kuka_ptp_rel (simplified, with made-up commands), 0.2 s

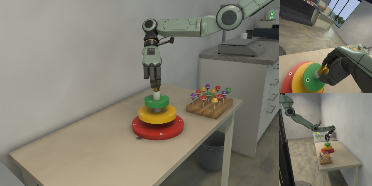R joints -32 47 43 36 -99 -102, 537 426 222, 0 0 -100, -73 68 0, 29, tips 19 32 149, 31 81 150, 8 79 150, -13 48 80. Torso joints 823. Camera -224 1068 547, 76 -55 -35, -60 -80 -6

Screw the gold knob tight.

PTP_REL {A1 0.38, A2 -3.97, A3 7.64, A4 0.79, A5 1.80, A6 8.63}
GRIP(11.3)
SET_thumb({thumb_x 1.9, thumb_y 15.9, thumb_z -5.6})
SET_index({index_x -1.9, index_y -10.2, index_z -2.7})
SET_middle({middle_x 0.0, middle_y -4.9, middle_z -3.0})
SET_ring({ring_x 0.0, ring_y 0.3, ring_z -2.5})
